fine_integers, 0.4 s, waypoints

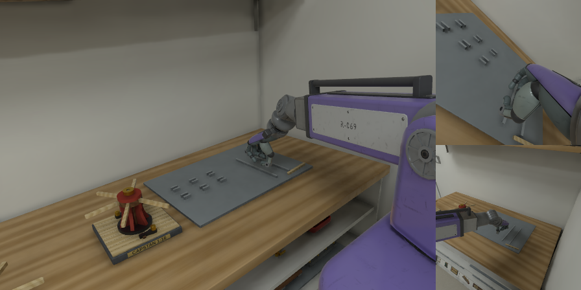R 634 -191 55, 0 0 -100, 100 6 0, 5, tips 18 31 104, 18 65 105, 6 36 87, -9 32 78, -18 32 71. Base. Camera -27 439 498, 76 -54 -37, -60 -79 -7
63444,-19094,5508,-21474,-22857,-16,479,1762,3068,10356,1815,6479,10453,619,3615,8661,-861,3158,7810,-1848,3226,7054,0,0,0

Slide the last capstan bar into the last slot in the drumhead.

58681,-31398,2816,-21112,-23305,-17,440,1672,3082,10333,1810,6483,10448,581,3561,8633,-852,3131,7706,-1820,3241,7107,8,-12,0
